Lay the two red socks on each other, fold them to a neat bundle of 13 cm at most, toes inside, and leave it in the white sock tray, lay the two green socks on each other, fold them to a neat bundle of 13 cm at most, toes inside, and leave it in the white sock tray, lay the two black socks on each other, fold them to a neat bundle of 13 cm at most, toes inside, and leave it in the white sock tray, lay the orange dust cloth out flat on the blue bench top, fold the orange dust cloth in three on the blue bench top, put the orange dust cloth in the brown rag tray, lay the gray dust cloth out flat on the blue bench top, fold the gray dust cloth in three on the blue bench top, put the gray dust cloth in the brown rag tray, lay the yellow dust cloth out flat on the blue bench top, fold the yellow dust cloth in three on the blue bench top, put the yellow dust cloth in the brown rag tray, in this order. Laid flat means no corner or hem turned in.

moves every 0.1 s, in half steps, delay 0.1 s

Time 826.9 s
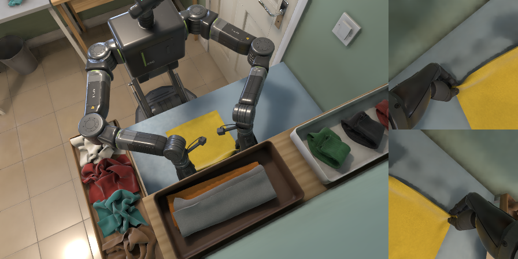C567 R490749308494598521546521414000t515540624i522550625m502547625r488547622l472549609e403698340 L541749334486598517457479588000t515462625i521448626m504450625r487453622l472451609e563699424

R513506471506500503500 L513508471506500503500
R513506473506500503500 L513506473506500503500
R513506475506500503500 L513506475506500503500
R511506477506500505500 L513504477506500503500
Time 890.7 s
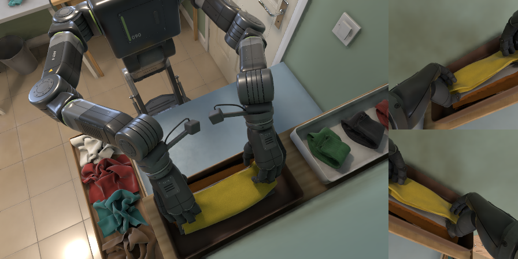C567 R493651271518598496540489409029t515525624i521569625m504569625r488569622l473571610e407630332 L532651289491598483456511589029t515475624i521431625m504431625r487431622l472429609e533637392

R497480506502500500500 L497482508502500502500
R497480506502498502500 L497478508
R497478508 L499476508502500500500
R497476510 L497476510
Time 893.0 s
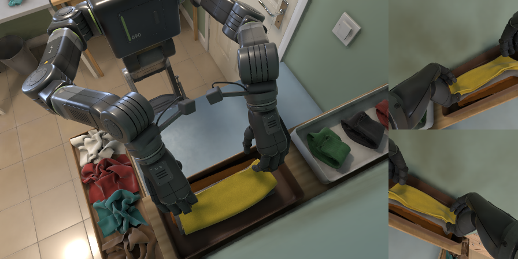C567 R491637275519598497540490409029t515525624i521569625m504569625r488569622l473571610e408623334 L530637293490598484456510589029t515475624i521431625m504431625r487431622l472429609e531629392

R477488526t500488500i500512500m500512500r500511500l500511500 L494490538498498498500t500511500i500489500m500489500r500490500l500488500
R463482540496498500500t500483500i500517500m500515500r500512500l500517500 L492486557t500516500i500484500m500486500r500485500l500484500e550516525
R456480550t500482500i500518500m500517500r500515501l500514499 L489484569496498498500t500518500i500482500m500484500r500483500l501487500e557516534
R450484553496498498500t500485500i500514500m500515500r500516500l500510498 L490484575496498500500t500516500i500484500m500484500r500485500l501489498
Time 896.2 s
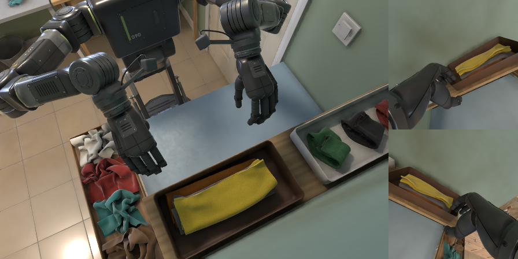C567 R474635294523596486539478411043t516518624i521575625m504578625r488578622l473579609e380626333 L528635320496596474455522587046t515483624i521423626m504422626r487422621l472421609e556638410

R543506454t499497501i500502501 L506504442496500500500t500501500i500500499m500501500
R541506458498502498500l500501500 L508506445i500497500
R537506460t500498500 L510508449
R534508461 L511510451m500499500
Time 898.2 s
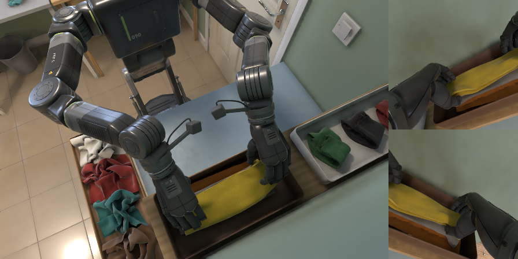C567 R496651267525596486538477410045t515517624i521577626m504577625r488577622l472580609e406632332 L536651289495596471455524586045t515483624i521423625m504423625r487423621l472421609e540642396

hold
R500496504 L502496502
L504498500
R498492504 L504498498
R498492504 L506498499
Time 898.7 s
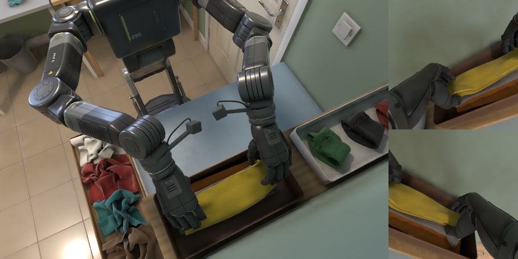C567 R496650268525596486538477410045t515517624i521577626m504577625r488577622l472580609e406632332 L536651288495596471455524586045t515483624i521423625m504423625r487423621l472421609e540642396

R498490504 L506498499
R498490504 L506498499
R498490504 L506500499
R498490504 L506500499
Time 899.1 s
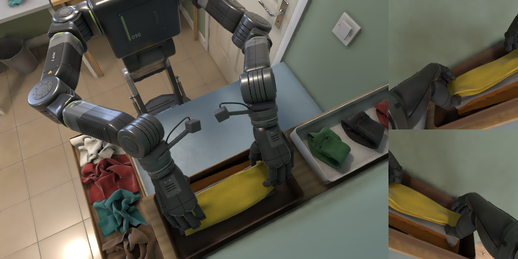C567 R495649268525596485538477410045t515517624i521577626m504577625r488577622l472580609e406632332 L538651287495596471455524586045t515483624i521423625m504423625r487423621l472421609e539641395

R496490504 L506500499
R496488504 L504500498
R496490504 L504500498
R496490504 L504502498
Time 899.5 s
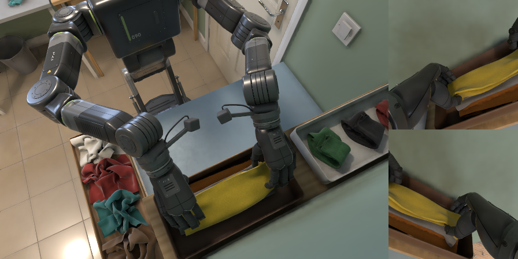C567 R495647268525596485538476410045t515517624i521577626m504577625r488577622l472580609e406631332 L539651286495596471455524586045t515483624i521423625m504423625r487423621l472421609e539641395

R496490504 L504502498
R495488506 L502502498
R496488504 L502502498
R496490504
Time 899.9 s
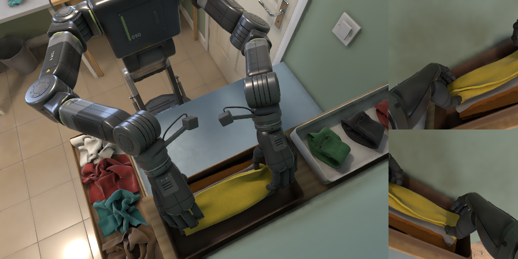C567 R494645268525596485538477410045t515517624i521577626m504577625r488577622l472580609e405630332 L540652285495596471455524586045t515483624i521423625m504423625r487423621l472421609e538641394

R498490504 L502500500
R497490506 L502502500
R495488506 L502502500
R495488506 L502502500
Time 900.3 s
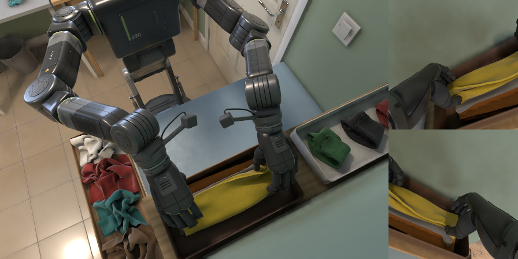C567 R493644268525596486538477410045t515517624i521577626m504577625r488577622l472580609e405629332 L540653284495596471455524586045t515483624i521423625m504423625r487423621l472421609e537641394

R496490504 L500502500
R498492504 L500500500
R498492504 L500500502
hold
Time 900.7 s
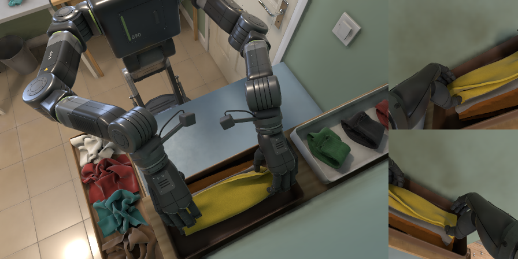C567 R493643268525596485538477410045t515517624i521577626m504577625r488577622l472580609e405629332 L540653284495596471455524586045t515483624i521423625m504423625r487423621l472421609e537641393

hold
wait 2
R500496504 L500498502
L500494502
R498494504 L500490504t500499500
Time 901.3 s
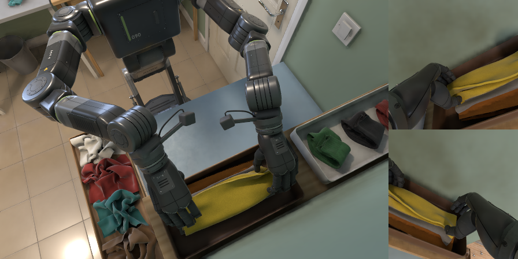C567 R493642269525596485538477410045t515517624i521577626m504577625r488577622l472580609e405628332 L540653284495596471455524586045t515483624i521423625m504423625r487423621l472421609e536641393

R495494506 L500488504
R495492506 L500484504
R495490508 L497482506
R493490507 L497480506
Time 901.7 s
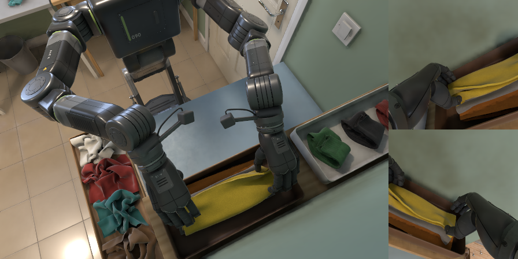C567 R492641269525596485538477410045t515517624i521577626m504577625r488577622l472580609e404628332 L540651284495596471455524586044t515483624i521423625m504423625r487423621l472421609e536640393

R493488509 L497476508
R493486509 L497470508t500501500
R493484509 L497466510
R491484511 L497464512
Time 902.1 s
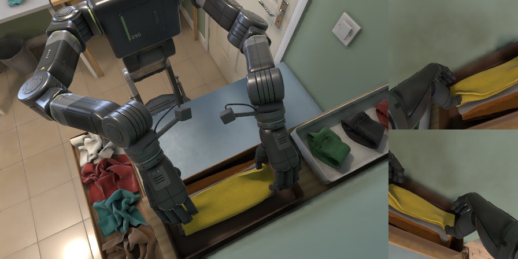C567 R491639270525596485538476410045t515517624i521577626m504577625r488577622l472580609e402627332 L540646285495596471455524586045t515483624i521423625m504423625r487423621l472421609e535637393

R489484513 L496462516
R486484515 L496466518
R484486516 L498470520e507484509
R484488520 L495476528
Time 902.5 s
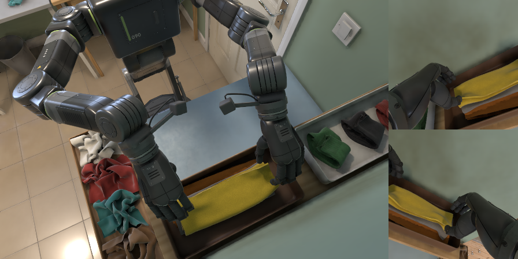C567 R488637272525596485538476410045t515517624i521577626m504577625r488577622l472580609e400626332 L539640287495596471455524586045t515483624i521423625m504423625r487423621l472421609e535634394

R479490524 L492480535
R477490530 L489484545502498500500
R474490533500498502500 L486486553
R472492539502496502500 L483486563502498500500
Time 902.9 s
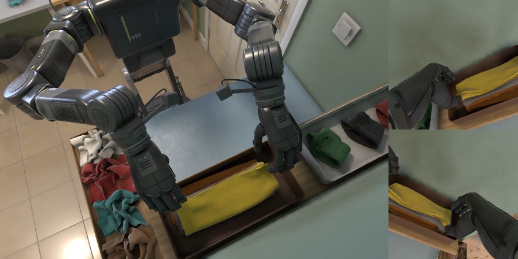C567 R484635277525596485538476411045t515517624i521577626m504577625r488577622l472580609e394626332 L537636295496596471454524586045t515483624i521423625m504423625r487423621l472421609e542634398

R469492543 L483488569502498500500
R467492547502496502500 L484488573504498500500
R465492549 L484490577e538504536
R463494548502498502500 L484492577504498500500
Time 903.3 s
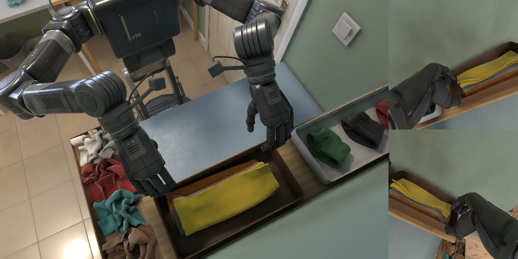C567 R478634285524596486540477411045t515517624i521577626m504577625r488577622l472580609e387626332 L534634307496596472453523585045t515483624i521423625m504423625r487423621l472421609e548636403

R463496548502498502500 L484494577
R463496548504498502500 L484496575504500502500
R463498548 L486498573
R462498550504500502500 L488498571504500502500
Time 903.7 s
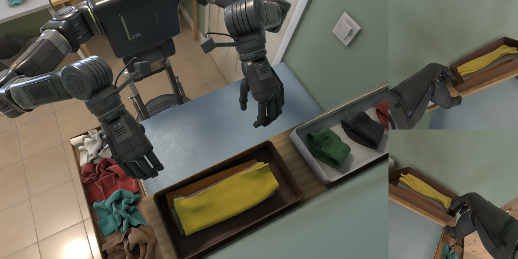C567 R470634295523597488541479411045t515517624i521577626m504577625r488577622l472580609e377626334 L531634323496596474452521585045t515483624i521423625m504423625r487423621l472421609e557638412

R460498552 L490498571
R460496554504498502500 L492498572504502502500
R458496556 L494498574504502502500
R460498554 L497498570
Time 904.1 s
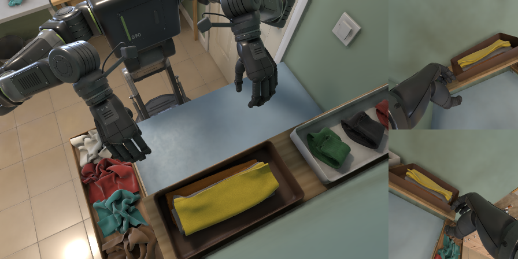C567 R462633305522597490542481411045t515517624i521577626m504577625r488577622l472580609e369626336 L529634337495597475453519586045t515483624i521423625m504423625r487423621l472421609e562639418

R463498548502500502500 L497498564504500500500e519494532
R470498539 L496498552
R477498530 L498496538
R488498517502500500500 L498498522
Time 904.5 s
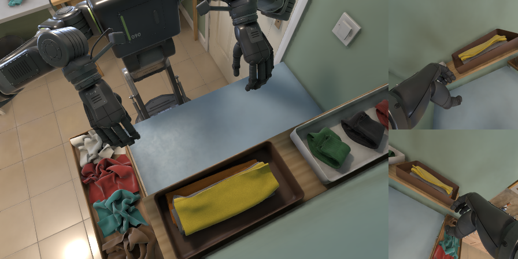C567 R455634313522597490542482411045t515517624i521577626m504577625r488577622l472580609e363627338 L528634348495597477452518586045t515483624i521423625m504423625r487423621l472421609e565639424

R495498508 L499498508502500500500
hold
L500498502
hold
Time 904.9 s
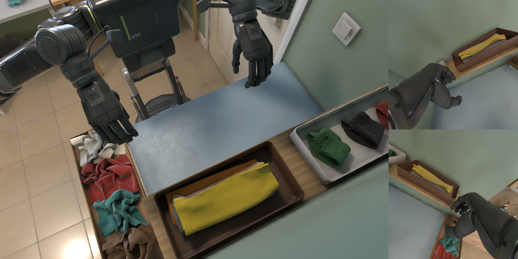C567 R455634314522597491542483411045t515517624i521577626m504577625r488577622l472580609e363627338 L529634348495597477452517586045t515483624i521423625m504423625r487423621l472421609e565639424

hold
L501498488t500497500i500502500m500503500r500502500l500503500
L501498470t500495500i500505500m500505500r500505500l500505500
L501498450502502498500t500495500m500505500l500505500
